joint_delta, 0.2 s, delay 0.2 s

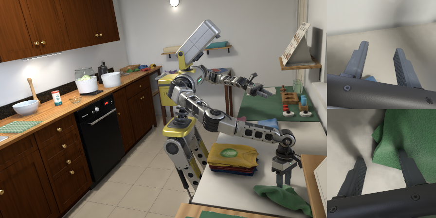R joints 67 41 -77 47 76 -78 38, 541 -413 814, -3 -6 -100, -53 -85 7, 50. L joints 13 69 -27 128 33 -25 35, 478 205 1019, 81 -49 -31, -51 -86 0, 40. Torso joints 432. Base. Camera 491 -1386 1501, -40 86 -31, 92 37 -14

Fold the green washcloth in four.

R496498500492501505494497 L504498498499502498498500 B500500500
